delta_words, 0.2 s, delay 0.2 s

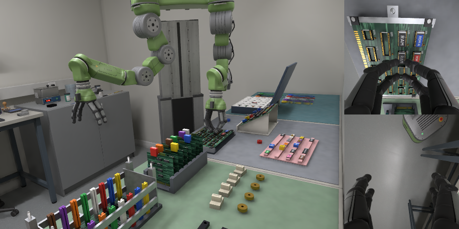R -400 285 1059, 0 100 0, 92 0 -38, 126, tips 18 -74 147, 18 74 147, -18 74 147, -18 -74 147. L 179 369 1081, -7 99 -12, 83 0 -56, 10, tips 18 13 147, 18 -13 146, -18 -10 147, -18 8 146. Base. Camera 425, -2 26 97, 100 6 0

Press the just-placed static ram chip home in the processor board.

R right 0 tipaway 0m500500500 L up 9 open 3t500504500i500495500m500493500r500509500 B500500500
